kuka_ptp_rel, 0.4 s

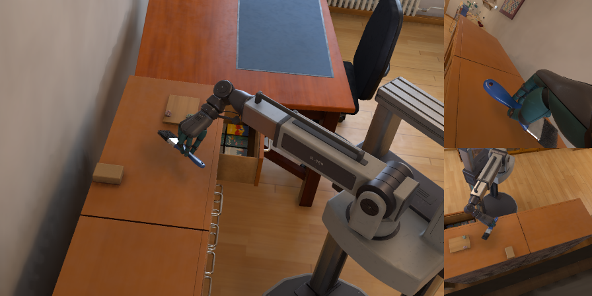R joints 81 89 117 57 -86 -87, 311 -559 87, 34 4 -94, 94 7 34, 17, tips 15 27 124, 20 58 122, 4 59 122, -8 29 71, -17 31 62. Torso joints 694. Camera 1129 422 1360, -50 -51 -70, -76 64 9

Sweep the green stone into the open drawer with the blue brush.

PTP_REL {A1 1.88, A2 -1.75, A3 -7.1, A4 9.68, A5 6.15, A6 7.14}
GRIP(2.1)
